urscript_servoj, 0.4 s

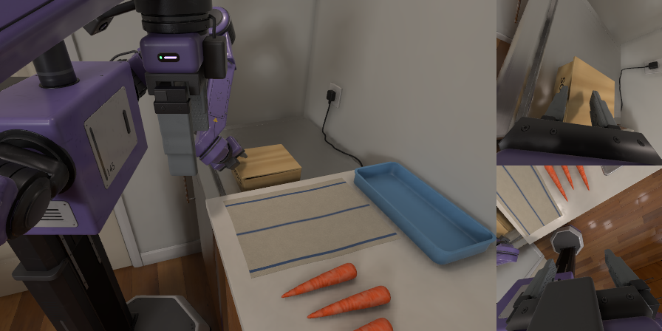R joints 157 59 67 111 12 -145 112, 345 -247 1284, 0 0 -100, 0 -100 0, 94. L joints 120 19 45 131 -57 -120 83, 375 223 958, 29 72 -63, 76 23 61, 42. Torso joints 780. Base. Camera 414 -557 1455, 0 83 -56, 100 0 0
servoj([2.7425, 1.0267, 1.1700, 1.9359, 0.2154, -2.5355, 1.9511]) # right
rq_move(0) # right
servoj([2.0879, 0.3382, 0.7920, 2.2816, -0.9927, -2.0930, 1.4469]) # left
rq_move(140) # left
set_torso([0.780])
set_base([0.000, 0.000, 0.0000])

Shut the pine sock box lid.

servoj([2.0617, 0.3246, 0.7802, 2.2727, -1.0193, -2.0778, 1.4574]) # left
set_base([0.000, 0.000, 0.0001])
